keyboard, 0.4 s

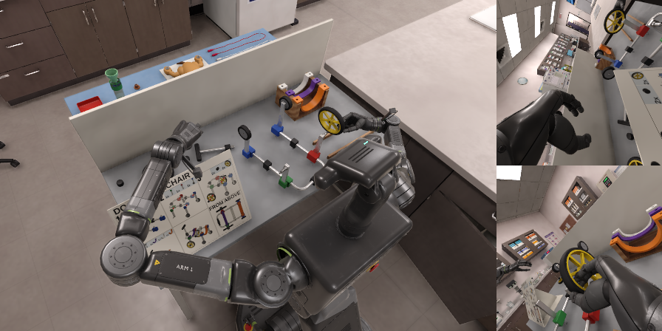R 442 989 936, -80 9 -59, -60 -11 79, 11, tips 16 32 125, 24 59 125, 8 57 125, -11 43 56, -22 42 51. L -177 837 718, -25 82 52, -60 29 -74, 43, tips 15 -18 124, 24 -75 125, 7 -76 125, -10 -40 66, -21 -39 60. Base. Camera 1179, 3 81 59, 100 -3 0

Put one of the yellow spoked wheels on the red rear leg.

R> d13 f24 s10 k7 q1 x11
